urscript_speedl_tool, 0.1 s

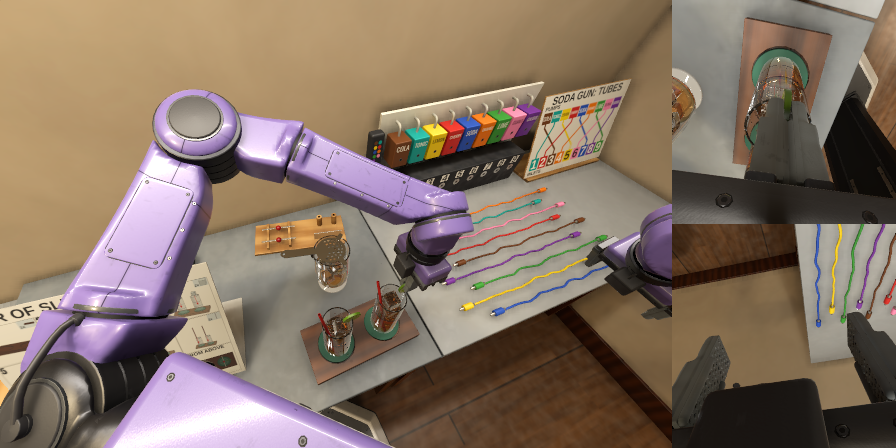R 503 422 207, 47 86 18, -35 0 94, 94. L 152 499 247, 0 100 0, 40 0 -92, 4. Base. Head 20 51. Camera 1537, 0 78 63, 100 0 0

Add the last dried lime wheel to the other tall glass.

speedl(in_tool([0.000, 0.000, 0.000, 0.00, 0.00, 0.00]), a=5) # right
rq_move(0) # right
speedl(in_tool([0.005, 0.002, 0.016, 0.00, 0.00, 0.00]), a=5) # left
rq_move(255) # left
set_base([0.000, 0.000, 0.00])
set_head([0.00, 0.00])
